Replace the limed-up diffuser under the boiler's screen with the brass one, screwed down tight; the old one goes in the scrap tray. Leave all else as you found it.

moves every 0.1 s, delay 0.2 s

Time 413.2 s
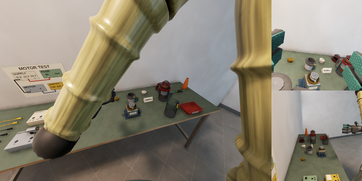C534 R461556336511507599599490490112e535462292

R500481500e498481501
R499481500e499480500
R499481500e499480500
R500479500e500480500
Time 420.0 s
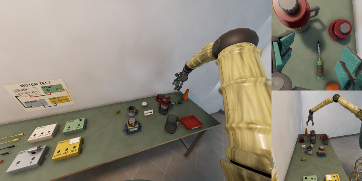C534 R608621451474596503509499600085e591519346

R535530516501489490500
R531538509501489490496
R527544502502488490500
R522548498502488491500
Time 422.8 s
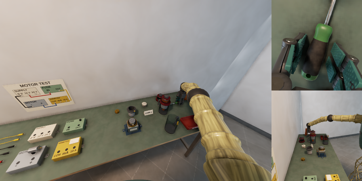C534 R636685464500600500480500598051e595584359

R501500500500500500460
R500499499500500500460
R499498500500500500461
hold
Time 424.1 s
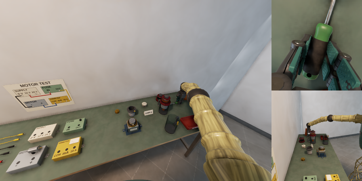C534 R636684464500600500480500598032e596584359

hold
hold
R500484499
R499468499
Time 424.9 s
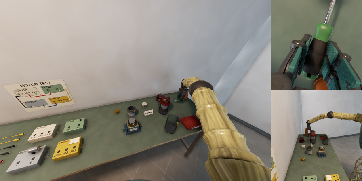C534 R635667463500600501483499598032e594565359

R492446494499508500500
R492445493499507500500
R492445493499507500500
R491447493499508500500
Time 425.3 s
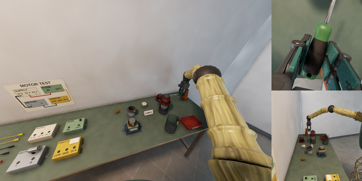C534 R633647461500600500493500600032e592548357

R488451491500508500500
R485457488500508500500
R481464483499508500500
R475472479499507500500
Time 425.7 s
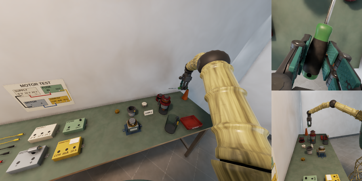C534 R628623456500600501506499600032e586525350

R470481475499507500500
R466487471499508500500
R462493467500508500500
R460497465500507500500
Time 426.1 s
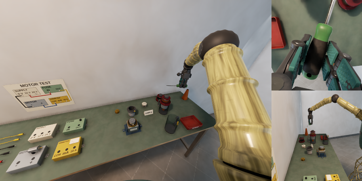C534 R615614446500600500518500598032e576508343

R459499464499507501500
R459499465499508501500
R459499465499508500500
R459499464499507500500
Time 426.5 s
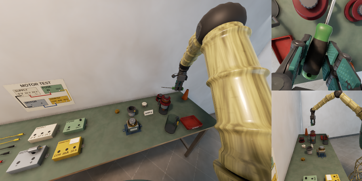C534 R598614430500600501529499596032e562493334

R458499464499507501500
R459499464499508501500
R459499465500508500500
R459499465500507500500
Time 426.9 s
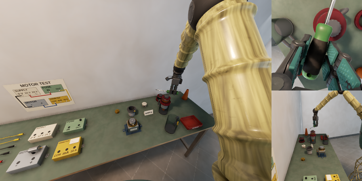C534 R580614414500600500540500591032e547483324

R459499464499507501500
R459500465499507501500
R462503467499508500500
R464507469499508500500e474493482
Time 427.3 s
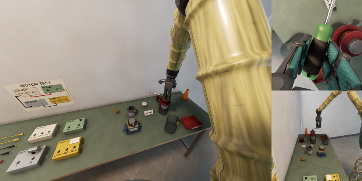C534 R563614399500600500550500586032e532477313

R468515473500508501500e485496488
R474522477500507501500e497498496
R480530482499507501500e500504506
R484537486500508501500e497511514
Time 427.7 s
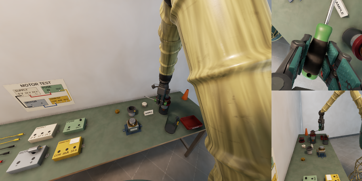C534 R549620386500600500560500580032e524475308

R487545490500508500500e496518522
R490549492500507500500
R492551493500507500500
R493552493501508500500
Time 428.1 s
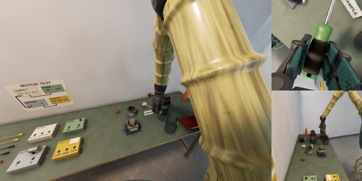C534 R543639381500600499569500572032e523482317

R493552494501507500500
R492551494500507500500
R494548494500507500500
R495545495501505500500
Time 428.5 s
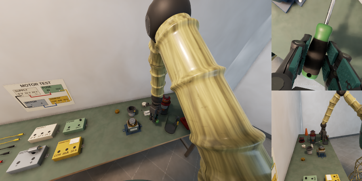C534 R540663379500600499577500564032e522496331

R497539497
R499532499
R500521500
R500511500
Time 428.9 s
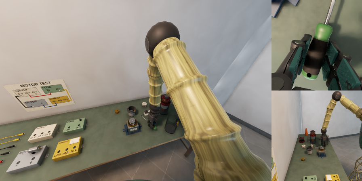C534 R538681377500600500580500560032e525509341

hold
hold
hold
hold
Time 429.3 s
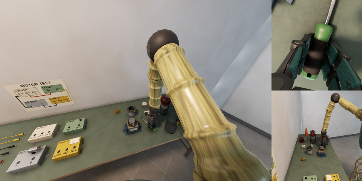C534 R538684377500600500580500560032e526512343

hold
hold
R500500500500500500518
hold
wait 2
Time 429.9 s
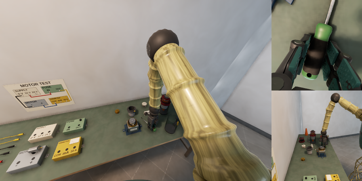C534 R538684377500600500580500560049e526512343

hold
hold
hold
hold
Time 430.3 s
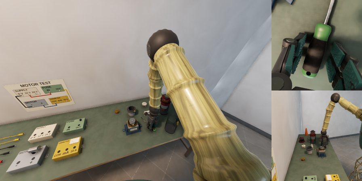C534 R538684377500600500580500560050e526511343

hold
R500501500
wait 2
R500499499
R500497499500500501500
R500487499502500502500
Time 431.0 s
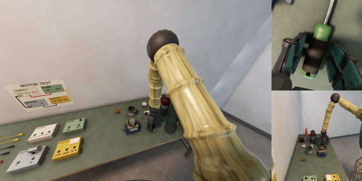C534 R538684377500600500580500560050e526512343

R500478500505501504504
R501482499508500506500
R502491498509500507500
R502496498509500507500
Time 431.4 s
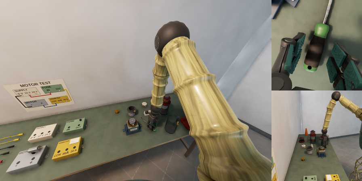C533 R539677377495600507580500560054e540504341

R502496499509500507500
R501495499509500507500
R501495498509500507504e580514495
R502495498510500508500e579520492
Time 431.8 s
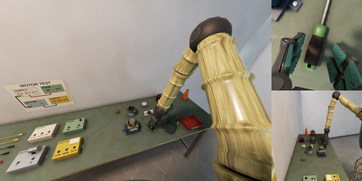C534 R539676376486597519580500560054e565503341

R502495499512500509500e578525489
R501495498512500509500e574529487
R501495498512500509500e567531486
R501495498512500509504e560532485
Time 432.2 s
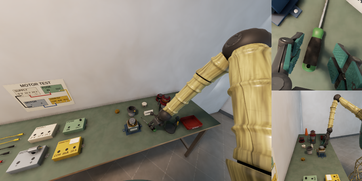C534 R539673376473589536580500560058e606514337

R502495497513500511500e560538482
R502493497516500513500e564545477
R503492497518500514500e560550475
R503492496519500515504e553551475
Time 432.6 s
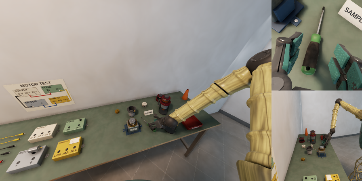C534 R540670375460575553580500560062e632530329

R502491496521500516500e545551477
R502491495523500516500e543557475
R502493495517500513500e533547478
hold
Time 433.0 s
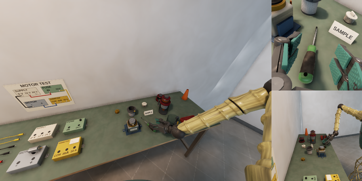C534 R541666373447544572580500560066e652552319

R499500500502499502500
R498501500
hold
hold
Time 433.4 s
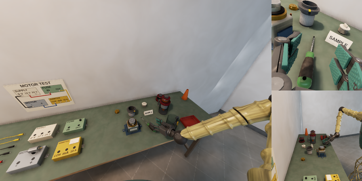C534 R542665373444536575580501560066e656558316

hold
R493515506500500499489
R487528511500500499485
R488530511
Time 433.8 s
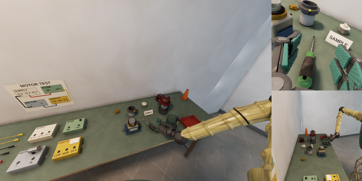C533 R541668374444536575580500560065e654559319

R494526506
R498520502
R499517500
R499510500
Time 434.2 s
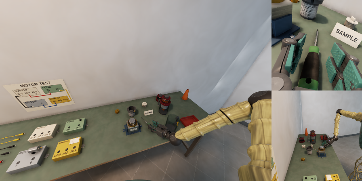C534 R537680377444536575580500560051e648568327

hold
hold
R500499499500500500460
R499500500500500500460
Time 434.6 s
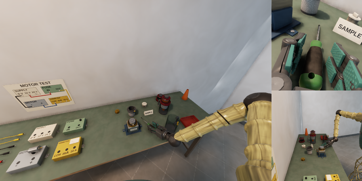C534 R538682377444536575580500560051e648570327

R499500500500500500460
R500500500500500500465
hold
hold
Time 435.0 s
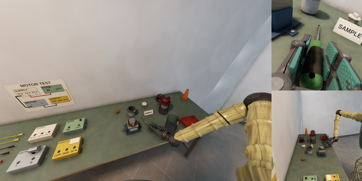C534 R538682377444536575580500560032e648570327

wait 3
R500482500e502485496
R499465500
R497456499498499498500
R496458499496497497500
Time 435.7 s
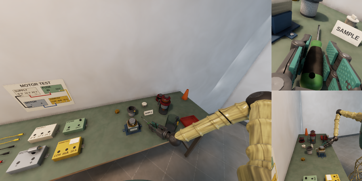C534 R537675377444536575580500560032e649564325

R493463500493494494500e500453487
R491469500491492491500
R489471499489491490500
R489471499489491490500
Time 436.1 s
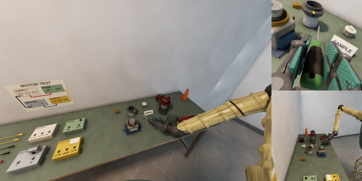C534 R536661377442546568576500565032e650550320

R489469499489490488500
R489467499488490487500
R488466499488489485500
R488466498488487483500
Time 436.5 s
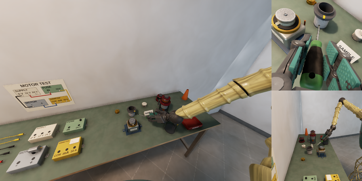C534 R531646376444568547564500577032e632513318

R487466496488485482500
R487466496488483480500
R486467497489482478500e423451485
R483469499491480477500e424462488
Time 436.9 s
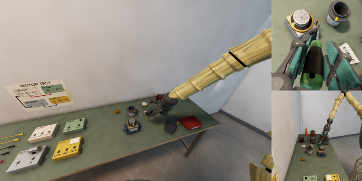C534 R526632375457587522546500589032e603485313

R480471501493479476500e426472491
R474472504495478476500e424479493
R468474505496478477500
R460474504498478477500
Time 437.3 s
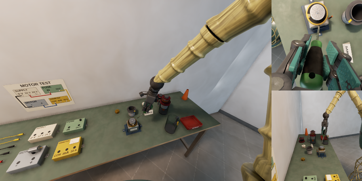C534 R518618375486599503516499599032e571471308

R454475503501478477500
R452480499503479479500e422498483
R454488495503482482500e433503483
R467502494502488488500e449506489
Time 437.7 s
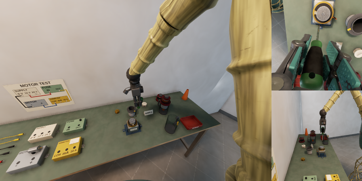C534 R500608376519598504483499599032e536468302

R481516493501494494500e474509502
R491525494501497498500e497511517
R496527494e504511520
R498518496
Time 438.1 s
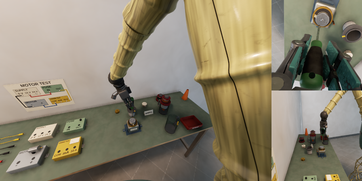C534 R489613373531595510471500596032e522472302

R499506498
hold
R500499499
hold
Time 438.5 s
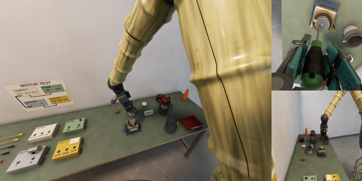C534 R488618372531595510471500596032e522473305

hold
R503502499500477500500
R506504499500454501500e530492501
R508504499500446501500e541493505
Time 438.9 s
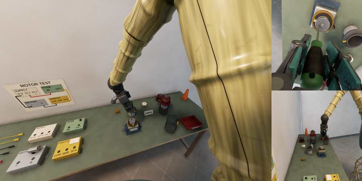C534 R489618372529595514458500591032e524473304

R509505500499446500500e545495507
R509506502499446500500e551500511
R508506503500449500500e556504515
R505505502500469500500
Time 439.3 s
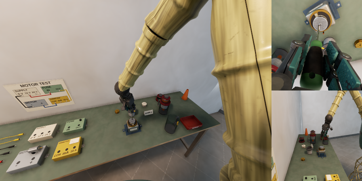C534 R492620372513595528408500540032e537471307

R502504501500489500500
R499506500500494500500
R499508499500490500500
R502509500500484501500
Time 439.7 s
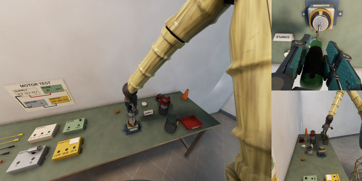C534 R494622373500595531400500499032e553473312

R505509502498478501500e539514517
R506508503498475501500e551520522
R506509503498475501500
R505509502498476500500
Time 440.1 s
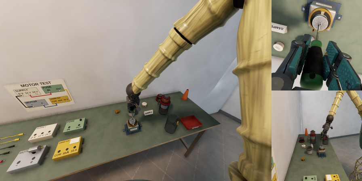C534 R495623373490594531405500469032e566476315

R503508502498476499500
R503508503498475498500e548533521
R504508504498475499500e548538521
R505509504498475500500e545539519
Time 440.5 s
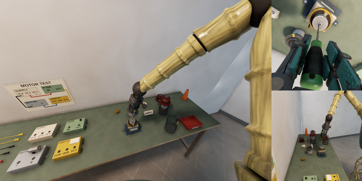C533 R496622374480595525423500436032e587486322

R504509503499477499500e536536517
R502509502499486498500e518522512
hold
hold
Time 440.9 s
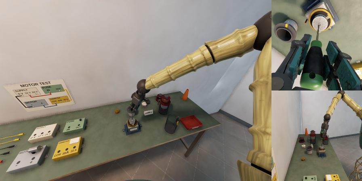C534 R497622375472594517446499416032e602497326

hold
R499506502499485498500
R499504503499470497500
R500504505498464498500e528548519
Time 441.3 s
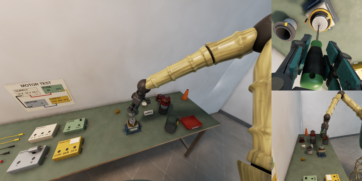C533 R498623375472595515456501410032e607502329

R500504506499462500500e524550520
R499502506500461500500e515542518
R498502506501460500500e504534517
R496502505501460500500e498529516
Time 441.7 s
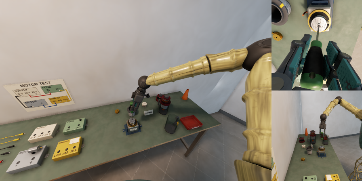C534 R497623377470595496512499401032e616522336

R496502505501461500500e491526517
R495502505501461500500e486521517
R495502504501462500500e482518517
R496502502501474500500
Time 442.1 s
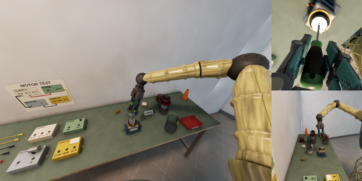C534 R497623379476595481561500420032e615531341

hold
R499502499
hold
R499502500500499500500
